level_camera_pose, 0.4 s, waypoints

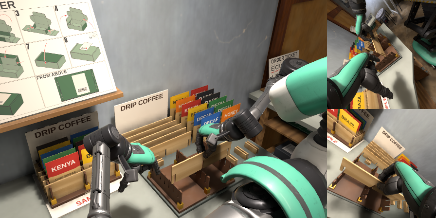R 140 617 748, -7 99 10, -57 -12 81, 0, tips 15 40 124, 23 53 125, 6 54 125, -10 43 56, -21 39 53. L -53 600 611, -10 98 15, -82 1 -58, 72, tips 15 12 123, 15 -105 124, 6 -44 75, -10 -40 66, -21 -39 59. Base. Camera 784, 1 52 85, 100 -2 0
R535654437493599510443488581000t500500500i500500500m500500500r500500500l500500500 L487650403490598515418501442072t500500500i500500500m500500500r500500500l500500500 B500500500

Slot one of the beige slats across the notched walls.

R535658437493599510443488581000t501518493i498490496m499492496r500500499l501500500 Lr500500499
